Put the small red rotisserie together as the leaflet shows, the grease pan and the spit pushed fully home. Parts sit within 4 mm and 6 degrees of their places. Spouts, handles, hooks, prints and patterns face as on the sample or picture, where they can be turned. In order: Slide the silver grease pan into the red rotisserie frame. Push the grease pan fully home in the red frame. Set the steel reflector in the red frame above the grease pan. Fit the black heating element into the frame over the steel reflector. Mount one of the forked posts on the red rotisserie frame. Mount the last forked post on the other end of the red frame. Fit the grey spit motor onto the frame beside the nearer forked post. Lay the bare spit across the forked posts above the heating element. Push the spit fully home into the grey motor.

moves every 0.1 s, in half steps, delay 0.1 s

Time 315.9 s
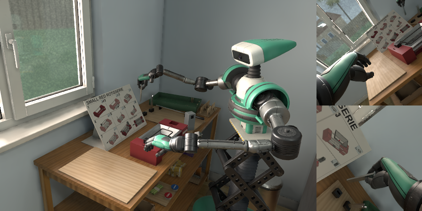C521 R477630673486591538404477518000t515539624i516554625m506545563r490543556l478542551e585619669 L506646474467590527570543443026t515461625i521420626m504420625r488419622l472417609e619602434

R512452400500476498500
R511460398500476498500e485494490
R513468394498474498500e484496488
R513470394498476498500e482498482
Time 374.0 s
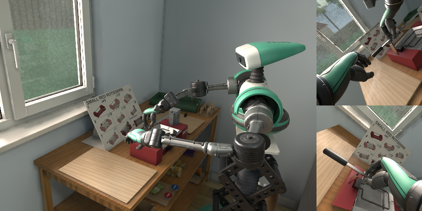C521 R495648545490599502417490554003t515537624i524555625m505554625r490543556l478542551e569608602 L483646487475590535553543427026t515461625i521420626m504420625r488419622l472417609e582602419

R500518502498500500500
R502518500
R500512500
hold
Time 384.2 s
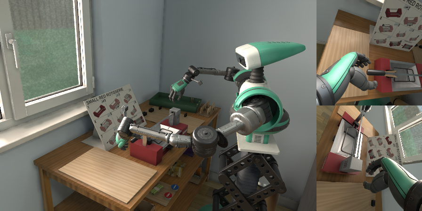C521 R539636629488595528418506443029t515525624i523569625m506568625r490540566l479540559e637597666 L475652512551556566584451476062t515492624i521415626m504415625r488415622l472412609e552613450

R530574551513468504500 L503512522523480475500
R520588534511468505500 L505510522523480475500
R510596515511468505500 L507512521525480477500
R502594500511470505500 L509510523526480479500
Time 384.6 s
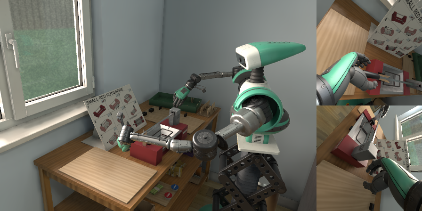C521 R544653639477592532433509426029t515525624i523569625m506568625r490540566l479540559e648595665 L476654518549534581577441478062t515492624i521415626m504415625r488415622l472412609e553618451

R499584492509478505500 L513512523528480478500
R499564492504484503500 L515510522526482483500e520522485
R500536496 L510506515517488490500
hold
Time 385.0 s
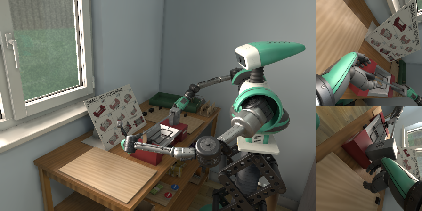C521 R543669638470590533445512417029t515525624i523569625m506568625r490540566l479540559e646598666 L478655523540512591572435477062t515492624i521415626m504415625r488415622l472412609e557623449

hold
hold
R495490491502500500500t500504500i500496500m501496500 L513502510500500498500
R492484481 L525504521
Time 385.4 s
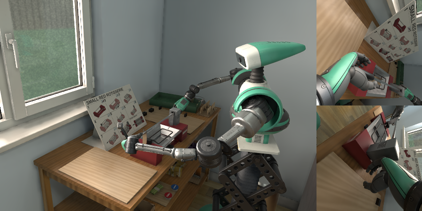C521 R543669637470589533445512417027t515526624i523568625m506567625r490540566l479540559e646599666 L479656524539510591572434477062t515492624i521415626m504415625r488415622l472412609e558624448

R491488479502500500500t500504500i500496500m500496500 L523502521
R494496485t500504500i500496500m500496500 L514500518
R495498489i500496500m500496500 L510500519
R495500491t500503500i500496500m500496500 L510500519
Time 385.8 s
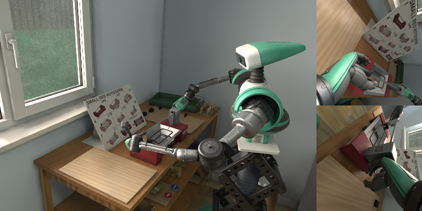C521 R541667634470589534445513418016t515531624i523562625m506561625r490540566l479540559e643600666 L483656529539510591571434477062t515492624i521415626m504415625r488415622l472412609e559625446

R495500493t500504500i500496500m500496500 L510500517
R497500494i500496500m500497501 L510500513
R497500492t500504500i500496500m500497501 L510500515
R495500493t500504500i500495500m500496500 L510500519
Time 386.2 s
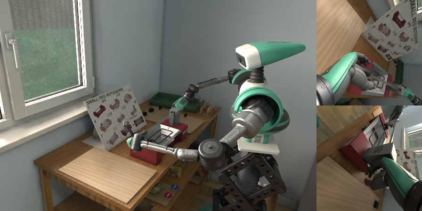C521 R541667633470589533445512417007t515535624i523557625m506556625r490540566l479540559e643600666 L484656531539511592572434477062t515492624i521415626m504415625r488415622l472412609e560625446

R495500491t500504500i500495500m500495500 L513500523
R495500489t500504500i500495500m500496500 L515500524
R494500487t500504500i500496500 L517500526
R494500485t500504500 L516500528
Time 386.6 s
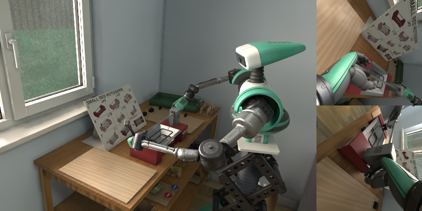C521 R540667633468589532445510417000t515539624i524552626m506551625r490540566l479540559e643600666 L485656532539510592572434477062t515492624i521415626m504415625r488415622l472412609e560625446

R494500485t500501499m500498499 L516500528
R492500485t500508497i499495498m499496498r500500499l500500499 L518500530
R492500483t501514495i498492497m499493497r500500497l500500497 L523502535
R491500479t501514495m499493497 L523502539
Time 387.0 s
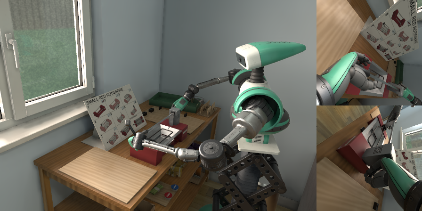C521 R540667632467589531445509417000t515542624i524550625m506550625r490540565l479540558e643600666 L485656533538510592572434478062t515492624i521415626m504415625r488415622l472412609e560625446

Rt500504499i499498499m500498499r500500497l501500497
Rt500502499i499499499m500499499r500500497l500500498 L523500539
Rt500502499l500500498 Lt499500501
Rr499501498l500501499
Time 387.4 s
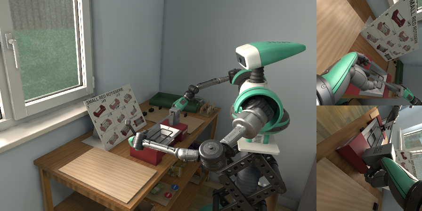C521 R540667632466589530445507417000t515541624i523550625m506550625r491540561l479540555e644600666 L485656533538510592572434478062t515493624i521415626m504415625r488415622l472412609e560625446

Lt500499501
R493498479 L523502535t500501500i500502500m500503500r500502500l500502500
R496498482r500501500 L518502528t500502500i500507500m500508500r500508500l500508500
R499498488 L512502519i500511500m500512500r500512500l500511500
R501498494 L507500509t500502500i500511500m500511500r500511500l500510500
